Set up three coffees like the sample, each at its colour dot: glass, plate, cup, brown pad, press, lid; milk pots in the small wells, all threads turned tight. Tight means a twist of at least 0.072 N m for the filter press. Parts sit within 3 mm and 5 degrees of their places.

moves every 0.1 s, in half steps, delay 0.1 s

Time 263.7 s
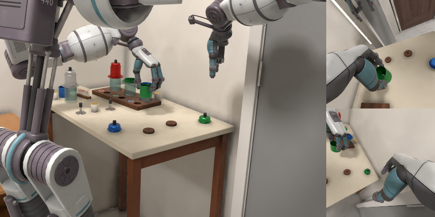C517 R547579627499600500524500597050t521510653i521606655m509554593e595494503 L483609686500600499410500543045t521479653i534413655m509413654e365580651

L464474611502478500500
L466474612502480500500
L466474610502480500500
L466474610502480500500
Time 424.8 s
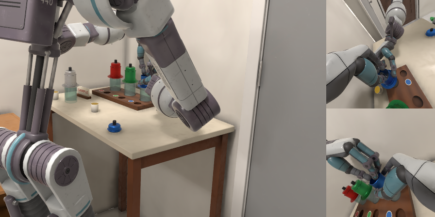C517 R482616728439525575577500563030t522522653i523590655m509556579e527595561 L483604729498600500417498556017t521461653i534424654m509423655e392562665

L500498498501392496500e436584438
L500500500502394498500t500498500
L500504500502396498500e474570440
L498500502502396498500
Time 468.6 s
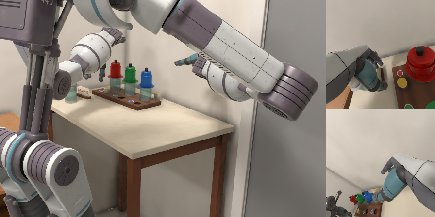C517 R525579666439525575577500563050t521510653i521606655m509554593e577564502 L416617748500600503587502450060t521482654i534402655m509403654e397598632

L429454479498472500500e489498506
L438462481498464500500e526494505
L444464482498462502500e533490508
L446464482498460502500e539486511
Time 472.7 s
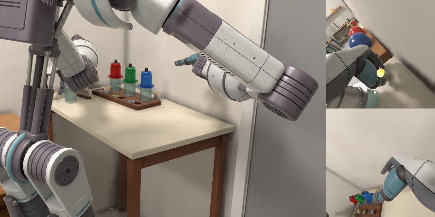C517 R525580667439525575577500563050t521510653i521606655m509554593e577565502 L374635732500600500587500548028t521467653i534419654m509419654e424589633

Lt500492499
Lm500503499
hold
L500500500500498500500t501491498
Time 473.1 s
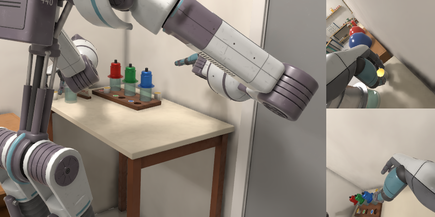C517 R525580667439525575577500563050t521510653i521606655m509554593e577565502 L374635732500600500587500548026t521466653i534420655m509419654e424589633

hold
hold
L500486500i499506499m500504499
L500466500t502490498
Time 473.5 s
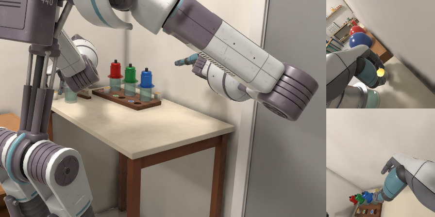C517 R525580667439525575577500563050t521510653i521606655m509554593e577565502 L374635732500600500587500549026t521466653i534420655m509419654e424589634

L500434502i499506498
L500408500
L502390500t501489497i499507498m499504498
L502386500500502500500
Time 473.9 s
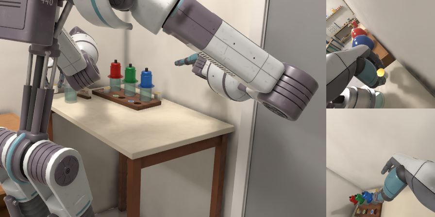C517 R525579667439525575577500563050t521510653i521606655m509554593e577565502 L374624732500600500587500549026t521466653i534420655m509419654e425587635

L502388500498510500500
L506388501498520500500
L526394501498528500500
L549406501500530500500
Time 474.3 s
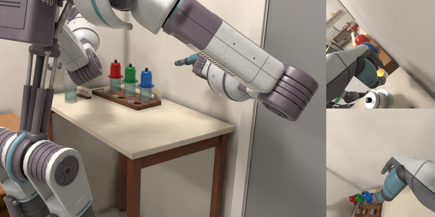C517 R525580667439525575577500563050t521510653i521606655m509554593e577565502 L374601732500600500590500543026t521465653i534420655m509419654e427583639

L579434502500532500500
L601468502500532500500e535504476
L613498502500534500500e526516466
L613514502500532500500e515522464
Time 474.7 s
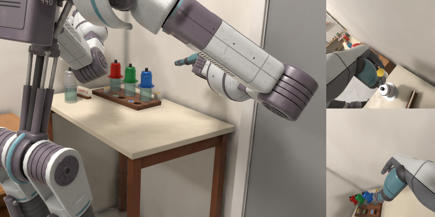C517 R525579666439525575577500563050t521510653i521606655m509554593e577565502 L388587733500600500597500522026t521465653i534420655m509419654e433582637

L611520502500532500500e508520467
L611524502500532500500e503520470
L613524502500534498500e500520476
L613524502500532498500e497518483
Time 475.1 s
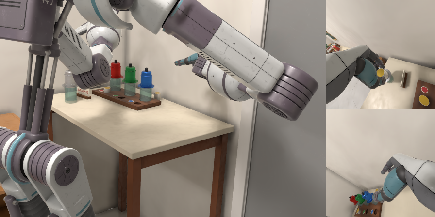C517 R525579667439525575577500563050t521510653i521606655m509554593e577564502 L411590733499600500600501500026t521465653i534420655m509419654e435586630

L613524502500532498500e492514488
L611528502498532498500e485514493
L607534503500534498500e474514499
L601550502500534498500e461518503
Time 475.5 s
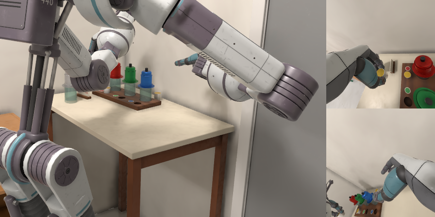C517 R525579667439525575577500563050t521510653i521606655m509554593e577565502 L437595734499600500597501474026t521465653i534420655m509419654e432590627

L583572503501532496500e453524500
L565588502499530496500e459528491
L538602501499524496500e469530478
L520600500501516496500
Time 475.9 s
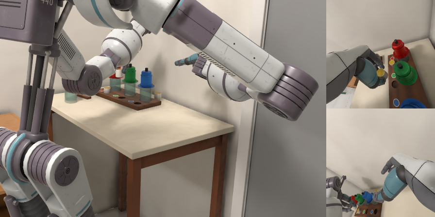C517 R525580667439525575577500563050t521510653i521606655m509554593e577565502 L451607734499600500590501456026t521465653i534420655m509419654e426594627

L504580501500508498500
L500556500
L498526502
hold
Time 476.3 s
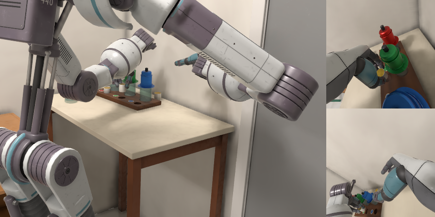C517 R525579667439525575577500563050t521510653i521606655m509554593e577565502 L454623734499600499586500449026t521465653i534420655m509419654e423597623

hold
hold
L496510497509500497500
L495518493515500497500
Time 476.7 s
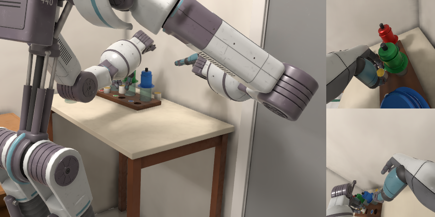C517 R525579667439525575577500563050t521510653i521606655m509554593e577564502 L454625734500600500586500449026t521465653i534420655m509419654e423598621

L496526491515500497500
L497520495
L498518500
L500516500
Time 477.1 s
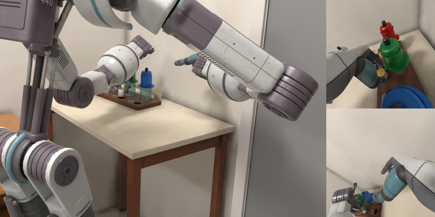C517 R525579666439525575577500563050t521510653i521606655m509554593e577565502 L453629734502600508586503449026t521465653i534420655m509419654e420602617

L500514500
L500514500
L500518500
L500520500500500500500
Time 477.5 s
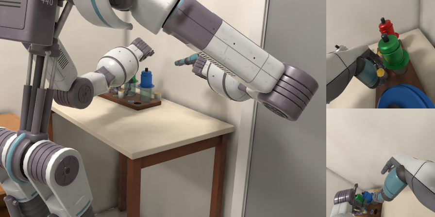C517 R525579666439525575577500563050t521510653i521606655m509554593e577564502 L453631734502600508586503449026t520466653i534420655m508420653e420602616

hold
hold
L501512504t504488498m501503500
hold
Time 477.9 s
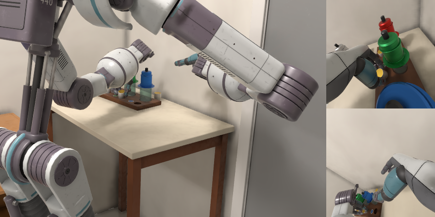C517 R525580666439525575577500563050t521510653i521606655m509554593e577565502 L453632733502600508586503449026t519466653i534421654m508420653e420602616

hold
L499502504
L501494504
L501482504
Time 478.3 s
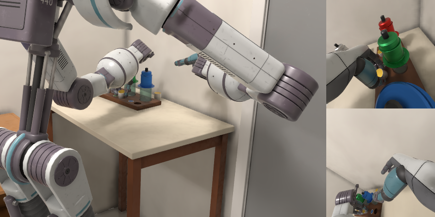C517 R525579666439525575577500563050t521510653i521606655m509554593e577565502 L453632733502600508586503449026t520467653i534421654m509419654e420603616

L500470502
L500464500
L500466500
L500478500
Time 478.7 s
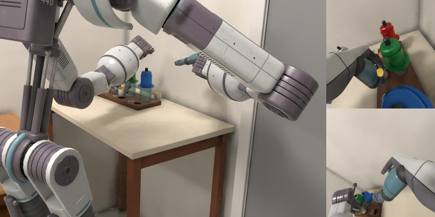C517 R525579667439525575577500563050t521510653i521606655m509554593e577564502 L453627734502600508586503449026t521466653i534420655m509419654e421602617

hold
hold
hold
hold
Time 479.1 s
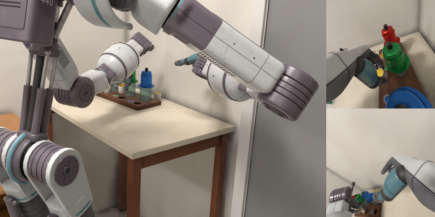C517 R525580667439525575577500563050t521510653i521606655m509554593e577565502 L453625734502600508586503449026t521466653i534420655m509419654e421601617

L500490500
L500482500
L503478505491500503500
L505486507481500503500
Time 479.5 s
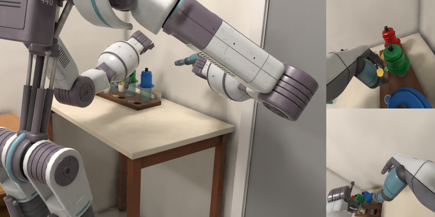C517 R525579667439525575577500563050t521510653i521606655m509554593e577565502 L453622734502600508586503449026t521466653i534420655m509419654e421601618

L506498509475500504500
L505516507475500504500
L501522504483500503500e504482525
L500518502492500501500
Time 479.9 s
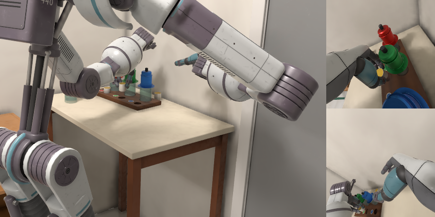C517 R525580667439525575577500563050t521510653i521606655m509554593e577565502 L454624735499600491586496449026t521466653i534420655m509419654e425594626

hold
L500502500i499508498
hold
hold
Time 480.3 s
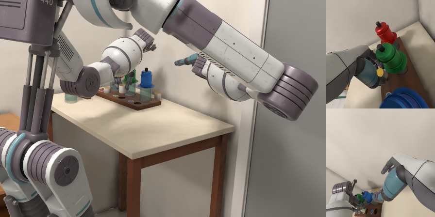C517 R525579667439525575577500563050t521510653i521606655m509554593e577565502 L454625734499599490586495449026t521466653i534420655m509419654e425594626

hold
hold
L498510500498500502500
L496520497496500501500
L498526498496500501500
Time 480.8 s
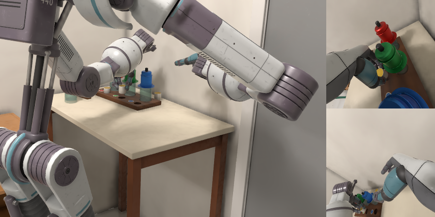C517 R525579666439525575577500563050t521510653i521606655m509554593e577564502 L454627734499599488586495449026t521466653i534420655m509419654e425594626

L498524500
L500518500498500500500
L498516500
L500512500
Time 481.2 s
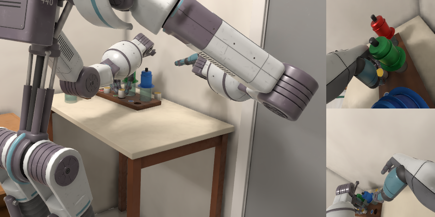C517 R525580667439525575577500563050t521510653i521606655m509554593e577565502 L454630734499599487586494449026t521466653i534420655m509419654e425594626

L500514500
L500514500
L500514500
hold
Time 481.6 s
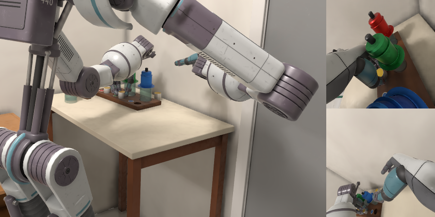C517 R525579667439525575577500563050t521510653i521606655m509554593e577565502 L454634734499599487586494449026t521466653i534420655m509419654e425595626

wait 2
Lt501492498i499506498
L500500500500498500500t500497500i500502500m500501500
Lt500501500i500499500m500499500
hold
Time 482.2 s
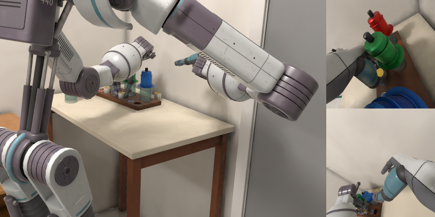C517 R525579667439525575577500563050t521510653i521606655m509554593e577565502 L454634734499599487586494450027t521467653i534420655m509419655e425595626

Li500499500m500499500
Lt500501500i500498500m500499500
L500498500t500503500i500496500m500496500
L500494500t500507500i500490500m500493500
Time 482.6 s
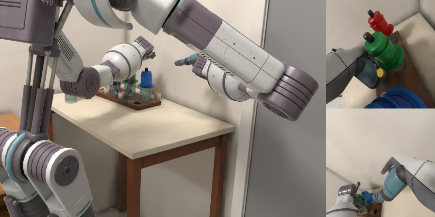C517 R525580667439525575577500563050t521510653i521606655m509554593e577565502 L454634734499599487586494450030t521468653i534419655m509417655e425595626

L500482500t500509500i499488500m500491500
L500466500t500510500i499489500m500490500
L502438500t500508500i500492500m500491500
L502412500
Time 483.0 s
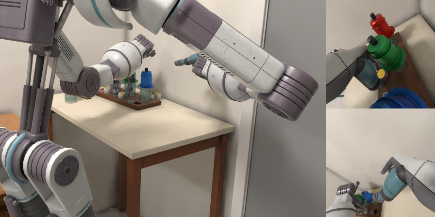C517 R525579667439525575577500563050t521510653i521606655m509554593e577565502 L454630734499599487586494450049t521477653i534407655m510408655e425594626

L502394500
L500392500500502502500
L502392498500510500500e515478519
L511390498502518498500e527480509
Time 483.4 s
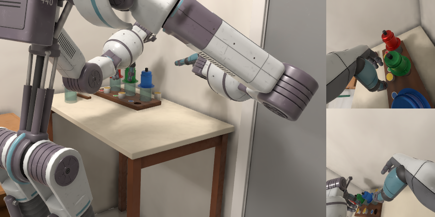C517 R525579667439525575577500563050t521510653i521606655m509554593e577565502 L454611734499599487586495450059t521482653i534403655m510402655e427591630

L524394490502528498500e531484499
L542404483502534498500
L566434473504536499500e508496499
L587474471505536497500e489504504
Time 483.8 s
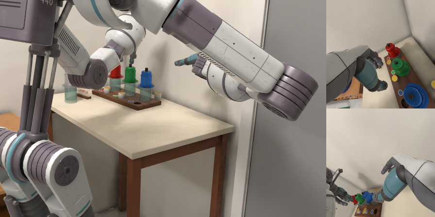C517 R525580667439525575577500563050t521510653i521606655m509554593e577565502 L458590732498599490576495435059t521482653i534403655m510402655e432587631

L597514479505536497500e476506510
L600532498503536496500e488500510
L595538525503536496500e506490509
L586544550503536494500e514482513
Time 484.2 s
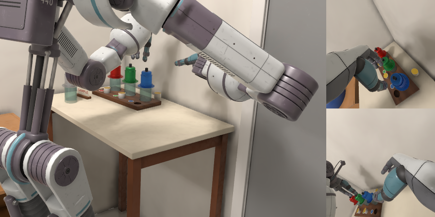C517 R525579667439525575577500563050t521510653i521606655m509554593e577565502 L477588729497600494557497418059t521482653i534403655m510402655e429588632

L571550568505534495500
L556560571505534493500
L540582558505536493500e456498529
L529598544507536493500e422506539
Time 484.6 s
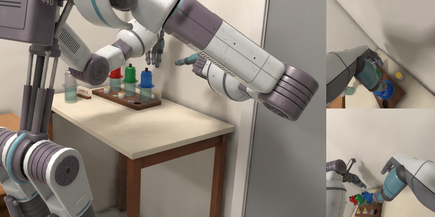C517 R525580666439525575577500563050t521510653i521606655m509554593e577565502 L493600742498600496533497406059t521482653i534403655m510402655e430583637

L513606527505526495500e414508537
L505604515503516494500e442512516
L503582507
L502556502501502496500
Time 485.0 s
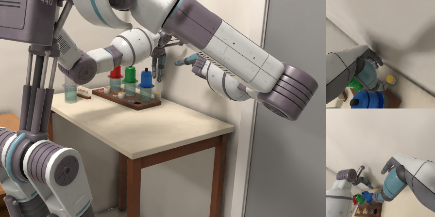C517 R525580667439525575577500563050t521510653i521606655m509554593e577564502 L496617748498600499517500401059t521482653i534402655m510402655e419584642

L500526500
hold
L498504500
hold
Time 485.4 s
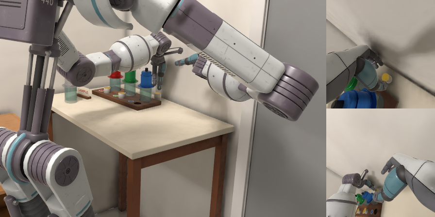C517 R525579666439525575577500563050t521510653i521606655m509554593e577564502 L496624748500600500516500401059t521482653i534403655m510402655e418585641

L500502500
hold
L500502500t500496500i499503500m500502500
L500512500t500493500i499506500m500505500
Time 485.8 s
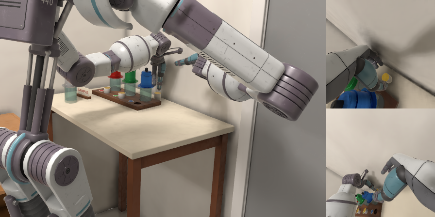C517 R525580667439525575577500563050t521510653i521606655m509554593e577564502 L496624748500600500516500401059t521482653i534403655m510402655e418585641

L498524500500502500500
L498534500t500495500i500506500m500505500
L498538500t500496500i500506500m500505500
L500536500t500496500i500506500m500505500
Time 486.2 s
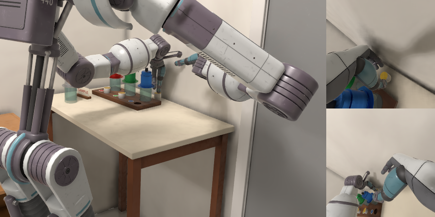C517 R525580667439525575577500563050t521510653i521606655m509554593e577565502 L496629748500600500515500401046t521475653i533410655m509408655e418586640

L500530500t500496500i500507500m500505500
L500522500t500496500i500507500m500505500
L500516500t500495500i500507500m500505500
Lt500495500i500507500m500505500
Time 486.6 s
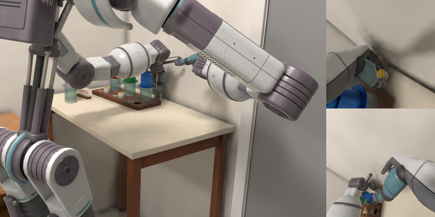C517 R525579667439525575577500563050t521510653i521606655m509554593e577564502 L496635748500600500515500401034t521470654i533418655m509414655e418587639

Lt500495500i500507500m500505500
Lt500500499i500501500m500505500
Li500500499m500505500
Lt501495499i500505498m500501499
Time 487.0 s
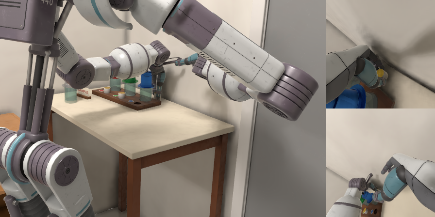C517 R525579667439525575577500563050t521510653i521606655m509554593e577564502 L496635748500600500515500401028t521469654i534421656m509420655e418587639

Lt501490499i500508499m499501499
Lt501487498i499508499m499502499
hold
Lm500504499
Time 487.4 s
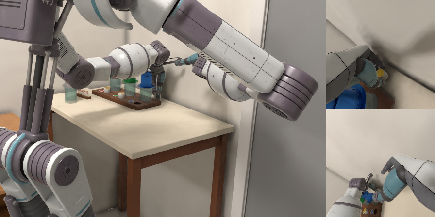C517 R525579667439525575577500563050t521510653i521606655m509554593e577564502 L496635748500600500515500401026t521467653i534423656m509420654e418587639

hold
hold
L500486500
L500466500
L500432500
